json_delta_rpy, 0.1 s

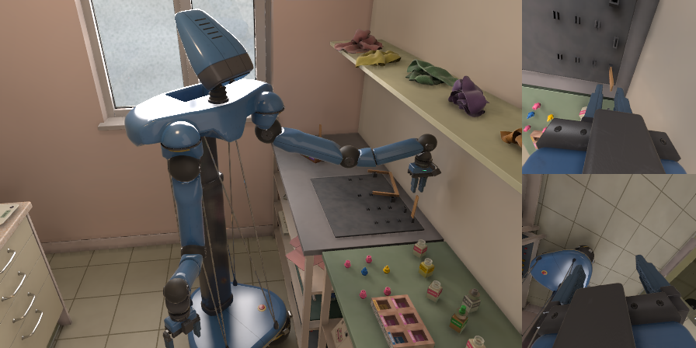R 336 -470 832, 5 -5 -100, 0 -100 5, 94. L 598 619 1042, 0 0 -100, 64 77 0, 24. Base. Camera 1109 -861 1947, -61 61 -50, 71 70 -2

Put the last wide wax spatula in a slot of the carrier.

{"left": {"position": {"x": 0.4, "y": 0.1, "z": -0.3}}}
